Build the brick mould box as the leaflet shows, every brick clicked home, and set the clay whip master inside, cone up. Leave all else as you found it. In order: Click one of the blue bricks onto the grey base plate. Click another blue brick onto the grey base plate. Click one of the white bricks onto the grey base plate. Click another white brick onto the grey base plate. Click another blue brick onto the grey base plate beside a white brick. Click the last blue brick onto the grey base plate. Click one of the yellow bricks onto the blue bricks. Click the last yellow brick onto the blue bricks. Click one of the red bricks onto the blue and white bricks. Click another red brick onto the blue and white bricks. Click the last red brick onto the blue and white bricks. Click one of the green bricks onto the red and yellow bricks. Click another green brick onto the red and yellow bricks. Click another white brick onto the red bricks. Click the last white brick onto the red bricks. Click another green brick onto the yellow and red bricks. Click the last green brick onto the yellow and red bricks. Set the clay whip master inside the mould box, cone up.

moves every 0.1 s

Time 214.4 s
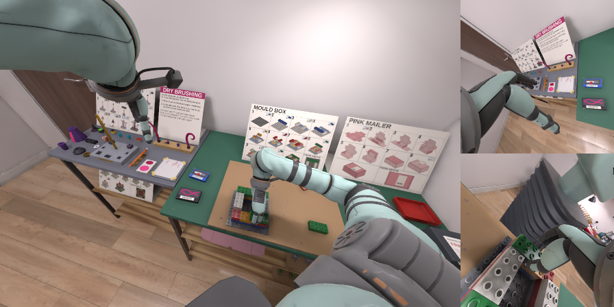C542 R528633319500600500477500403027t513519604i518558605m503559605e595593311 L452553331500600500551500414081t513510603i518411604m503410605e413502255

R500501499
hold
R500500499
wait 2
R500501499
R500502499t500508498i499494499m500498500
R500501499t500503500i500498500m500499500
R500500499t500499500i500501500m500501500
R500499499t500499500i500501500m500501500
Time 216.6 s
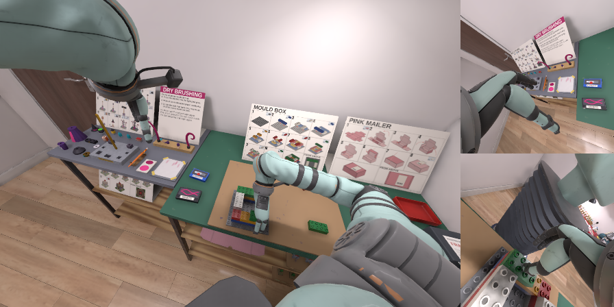C542 R529630312500600501477501403042t513511604i518566605m503566605e598592309 L452552331500600500551500414081t513510603i518411604m503410605e413502256

R500516499t500501500
R501515501t499502500
R500500502500500500500t499503501i500501500m500501500
hold
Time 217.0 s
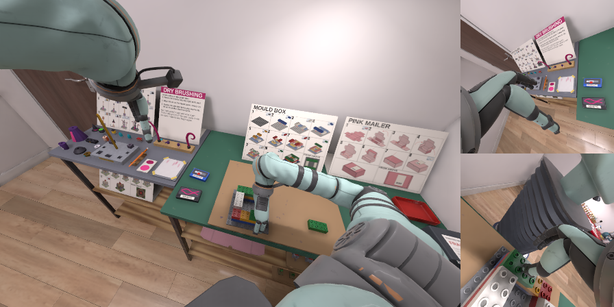C542 R529631313501600505477505403042t513512604i518566605m503566605e598592310 L452552332500600500551500414081t513510603i518411604m503410605e413502257

hold
hold
Rt498497501
Ri500499500m500499500
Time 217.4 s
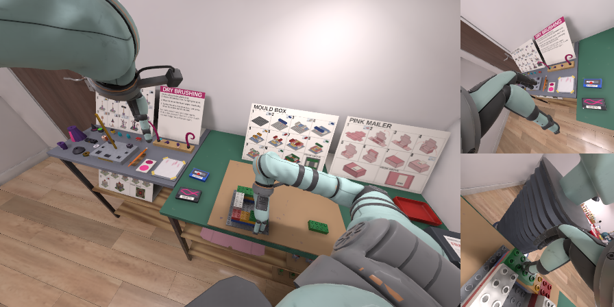C542 R529630312500600504477504403040t513514605i518567605m503567605e598592309 L452552331500600500551500414081t513510603i518411604m503410605e413502255

R501500498497500500500
R501500498495500501500
R501497499t499499500
R501492499t500499500i500501500m500501500
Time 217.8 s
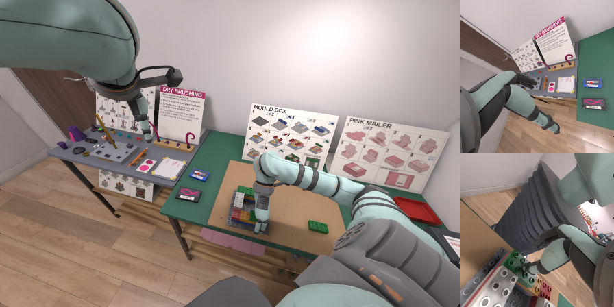C542 R529630311500600500477500403041t512512605i518566605m503566605e599591309 L452552331500600500551500414081t513510603i518411604m503410605e413502255

R509489499499500500500t500498500
R521489499t501499499
R535492500e525482481
R548496502e530480471
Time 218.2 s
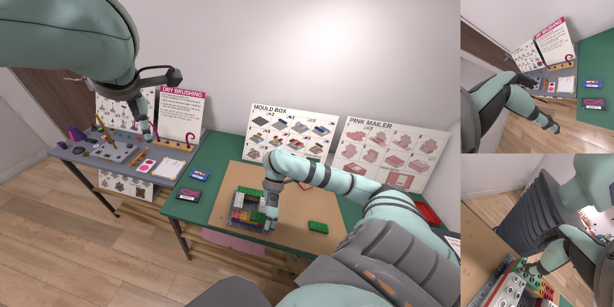C542 R538626312499600499476499403043t512511604i518567605m503567605e606585304 L452552331500600500551500414081t513510603i518411604m503410605e413502255

R557498503e532476465
R561499503500501499500e529477462
R562503503e523483462
R561508503e517491464
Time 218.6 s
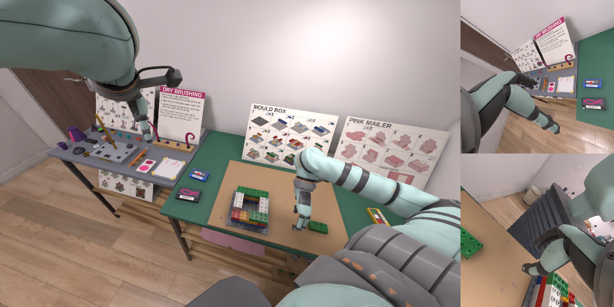C542 R564627314499600499475498403043t512511604i518567605m503567605e618576287 L452552331500600500551500414081t513510603i518411604m503410605e412502255

R557512502500500499500e511495471
R550513502e508492480
R538513501e504496488
R525513501
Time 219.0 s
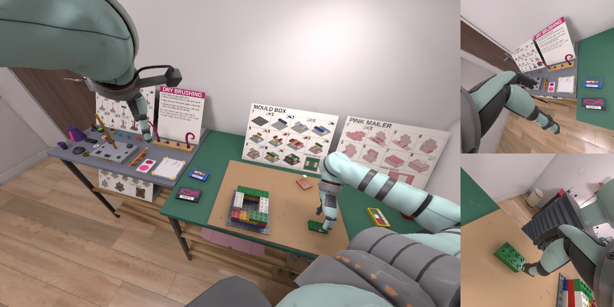C542 R586633315498600498475498403043t513511604i518567605m503567605e622573277 L452552331500600500551500414081t513510603i518411604m503410605e412502255

R513509500
R504503499
hold
hold
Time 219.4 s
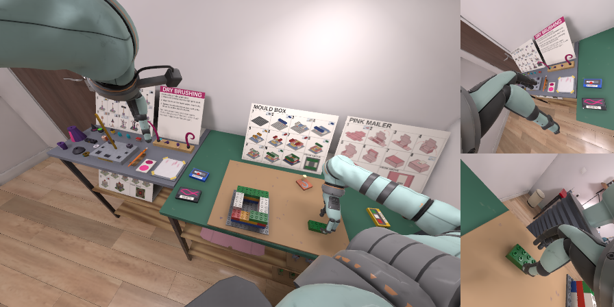C542 R589635315499600498475498403043t513511604i518567605m503567605e622575276 L451552331500600500551500414081t513510603i518411604m503410605e412502255

hold
R504501497501500499500
R507505497502500499500
R506507497
